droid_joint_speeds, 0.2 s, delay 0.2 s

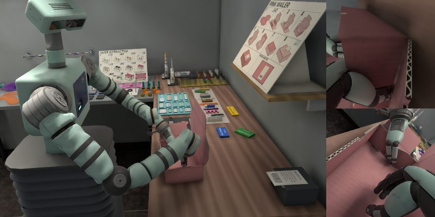R joints 38 21 -29 82 91 -92 -23, 471 -63 25, -1 0 -100, 8 100 0, 22, tips 13 22 104, 18 57 105, 3 57 105. L joints 30 40 -52 107 33 -45 -15, 474 92 13, 66 9 -75, -14 99 0, 0, tips 11 -33 104, 17 -42 104, 4 -43 104. Torso joints 297. Base. Camera 373 -977 688, 3 92 -40, 100 -5 -6

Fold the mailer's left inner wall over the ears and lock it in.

[-0.01, -0.02, 0.00, -0.06, -0.02, 0.04, -0.07, 0.73, 0.000, 0.000, 0.000, 0.000, 0.000, 0.000, 0.000, 0.000, 0.000, 0.04, -0.01, 0.01, 0.03, 0.04, -0.07, 0.03, 1.00, -0.013, 0.092, 0.036, 0.003, -0.068, 0.033, 0.000, -0.025, 0.010, 0.000, 0.000, 0.000, 0.00]
